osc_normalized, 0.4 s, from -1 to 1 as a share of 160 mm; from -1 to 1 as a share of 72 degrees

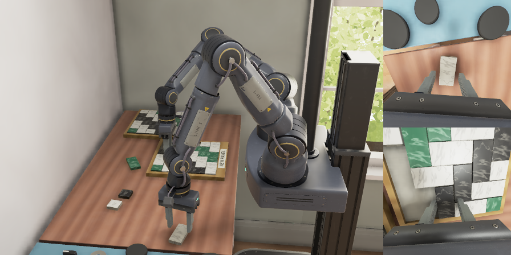R 487 -115 31, 0 11 -99, 0 99 11, 47. L 368 347 41, 0 0 -100, 97 -24 0, 52. Base. Camera 189 1340 864, 12 -89 -44, -99 -13 -2

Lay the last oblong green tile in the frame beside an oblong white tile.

[0.068, 0.026, 0.127, -0.007, 0.010, -0.073, 0.06, 0.000, 0.000, 0.000, 0.000, 0.000, 0.000, 0.06, 0.000, 0.000, 0.000]
